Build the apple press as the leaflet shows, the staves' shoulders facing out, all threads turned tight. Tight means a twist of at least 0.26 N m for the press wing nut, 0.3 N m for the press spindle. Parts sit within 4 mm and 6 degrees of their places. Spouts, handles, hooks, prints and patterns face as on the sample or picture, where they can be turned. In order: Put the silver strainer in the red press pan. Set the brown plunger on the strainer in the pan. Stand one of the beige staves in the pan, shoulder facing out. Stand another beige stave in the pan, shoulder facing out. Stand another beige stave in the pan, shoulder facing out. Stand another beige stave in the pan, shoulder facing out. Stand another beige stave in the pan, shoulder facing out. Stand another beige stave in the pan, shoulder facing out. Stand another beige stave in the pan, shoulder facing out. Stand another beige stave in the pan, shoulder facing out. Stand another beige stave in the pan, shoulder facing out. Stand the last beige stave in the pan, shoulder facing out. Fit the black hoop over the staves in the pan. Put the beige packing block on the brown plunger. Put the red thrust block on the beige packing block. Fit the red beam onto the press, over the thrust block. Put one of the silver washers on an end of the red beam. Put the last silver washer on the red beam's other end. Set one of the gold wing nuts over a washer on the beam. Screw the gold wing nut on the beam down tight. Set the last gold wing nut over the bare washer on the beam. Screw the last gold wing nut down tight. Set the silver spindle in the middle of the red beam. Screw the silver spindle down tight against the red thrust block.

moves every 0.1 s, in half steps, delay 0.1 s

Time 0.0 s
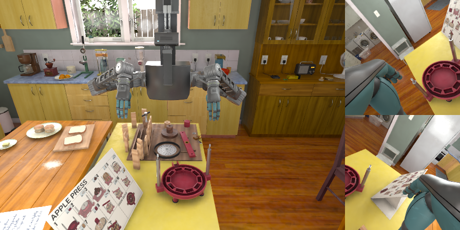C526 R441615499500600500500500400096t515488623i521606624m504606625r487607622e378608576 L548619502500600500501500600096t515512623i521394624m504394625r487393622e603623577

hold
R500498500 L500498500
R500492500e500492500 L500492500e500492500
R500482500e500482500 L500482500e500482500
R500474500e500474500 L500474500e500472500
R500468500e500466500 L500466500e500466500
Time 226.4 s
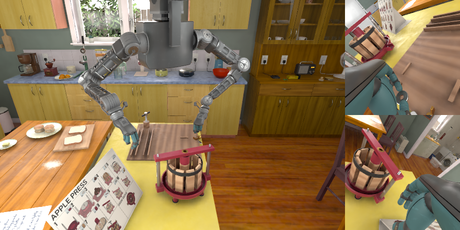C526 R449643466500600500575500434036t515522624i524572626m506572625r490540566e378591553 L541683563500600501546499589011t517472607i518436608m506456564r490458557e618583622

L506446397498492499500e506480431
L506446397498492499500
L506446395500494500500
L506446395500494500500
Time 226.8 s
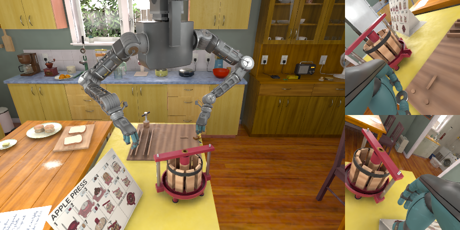C526 R449643466500600500575500434036t515522624i524572626m506572625r490540566e378591553 L542671541500600500542500591011t517472607i518436608m506456564r490458557e620579607

L506446397500494500500
L505446399500494500500e492466431
L506444395498492499500e488462428
L506444395498492499500
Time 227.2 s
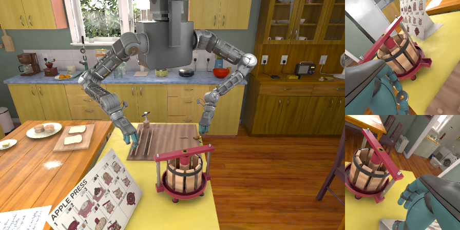C526 R449643466500600500575500434036t515522624i524572626m506572625r490540566e378591553 L543660519500600501538499593011t517472607i518436608m506456564r490458557e618573592

L506446397500494500500
L508446396500494500500
L507448392500494500500
L506460395500494500500e465470437
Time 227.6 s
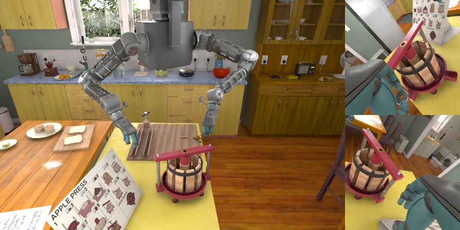C526 R449643466500600500575500434036t515522624i524572626m506572625r490540566e378591553 L545648496500600501533499594011t517472607i518436608m506456564r490458557e614565578

L506474402498494499500e461478442
L507488421498494499500
L504500445
L503504470
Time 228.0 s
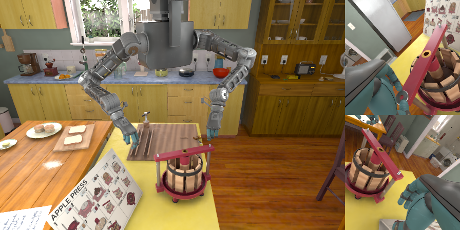C526 R449643466500600500575500434036t515522624i524572626m506572625r490540566e378591553 L546642476500600501529499596011t517472607i518436608m506456564r490458557e606561566

L501504490
L501502498
hold
L500500500500498500500
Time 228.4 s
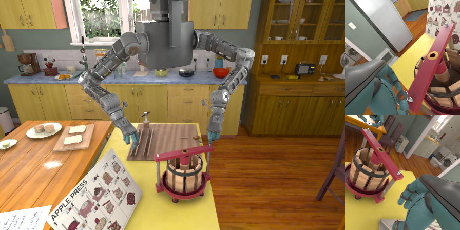C526 R449643466500600500575500434036t515522624i524572626m506572625r490540566e378591553 L546643472500600500528500596011t517472607i518436608m506456564r490458557e604561564

hold
hold
L498504499500500506500
L496508499503500511500
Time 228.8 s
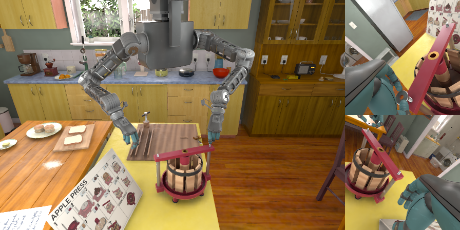C526 R449643466500600500575500434036t515522624i524572626m506572625r490540566e378591553 L546643472500600500527500596011t517472607i518436608m506456564r490458557e604561564

L496512499504500516500
L495514496502502515500
L499514498501500511500
L499510498
